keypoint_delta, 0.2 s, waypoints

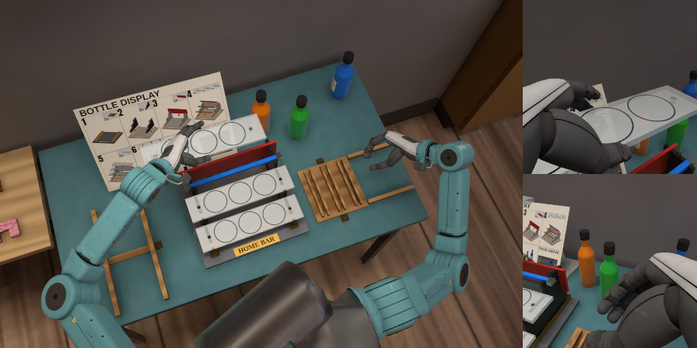R 303 1224 541, -60 77 -23, -35 0 94, 21, tips 15 29 125, 21 64 125, 5 64 125. L -130 1149 519, 63 76 15, 14 8 -99, 71, tips 20 -40 124, 24 -129 111, 2 -123 122. Base. Camera 1493, 1 93 38, 100 -1 0

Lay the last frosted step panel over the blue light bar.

R500500500499500504502500495t500500500i500500499m500499499 L521551506498499516502500487t500488495m502511504
